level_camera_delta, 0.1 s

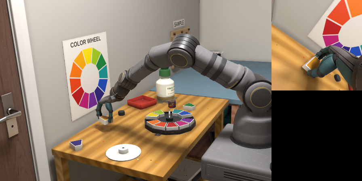R -160 494 1266, -13 99 0, -76 -10 65, 43, tips 12 10 105, 18 65 105, 3 65 106. Base. Camera 552, -2 29 96, 100 6 0

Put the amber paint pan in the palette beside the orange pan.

R524487504490554517485t501520497i500487498m500492498
